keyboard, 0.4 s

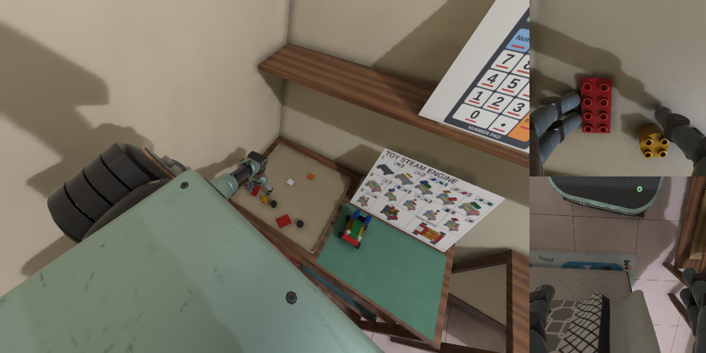R 275 997 -263, 0 100 0, 48 0 87, 126, tips 0 -75 146, 12 74 147, -12 74 147. L -26 863 497, 3 100 -1, 92 -3 -38, 76, tips 0 47 145, 12 -46 147, -12 -46 146. Base. Head 44 56. Camera 1685, 0 83 56, 100 0 0

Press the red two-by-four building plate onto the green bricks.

L> d1 r15 w1 x27 thumb 0 -14 -15 index 0 14 -16 middle 0 16 -16
